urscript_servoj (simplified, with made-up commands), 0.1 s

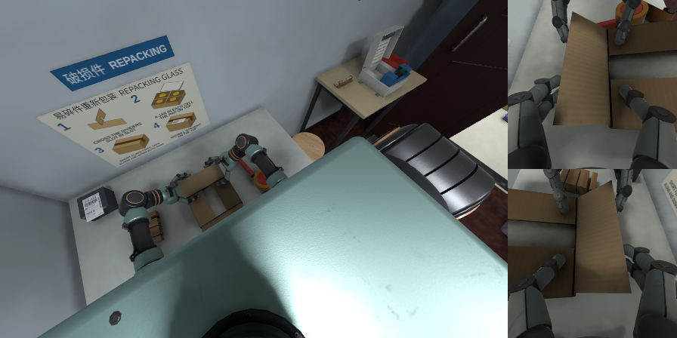R joints 5 -3 82 44 -79 -11, 473 -51 143, 14 72 -68, 98 0 20, 83, tips 0 -50 145, 12 50 147, -12 50 147. L joints 5 -2 82 46 -80 -11, 473 58 143, 13 -72 -68, -98 1 -20, 83, tips 0 50 146, 12 -50 146, -12 -50 146. Torso joints 880. Base. Camera 105 -34 860, 37 -24 -90, -54 -84 0
right: servoj([0.0792, -0.0454, 1.4298, 0.7766, -1.3825, -0.1910])
right: rq_move(88)
right: set_thumb([0.000, -0.050, 0.145])
right: set_index([0.012, 0.050, 0.147])
right: set_middle([-0.012, 0.050, 0.147])
left: servoj([0.0837, -0.0270, 1.4244, 0.7957, -1.3905, -0.1979])
left: rq_move(87)
left: set_thumb([0.000, 0.050, 0.146])
left: set_index([0.012, -0.050, 0.146])
left: set_middle([-0.012, -0.050, 0.146])
set_torso([0.880])
set_base([0.000, 0.000, 0.0000])

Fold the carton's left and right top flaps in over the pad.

right: servoj([-0.0298, -0.0531, 1.5475, 0.7870, -1.3082, -0.2805])
right: rq_move(86)
right: set_middle([-0.012, 0.051, 0.147])
left: servoj([-0.0291, -0.0310, 1.5471, 0.8085, -1.3111, -0.2835])
left: rq_move(86)
left: set_thumb([0.000, 0.051, 0.146])
left: set_index([0.012, -0.051, 0.146])
left: set_middle([-0.012, -0.051, 0.146])
set_base([0.000, 0.000, 0.0002])
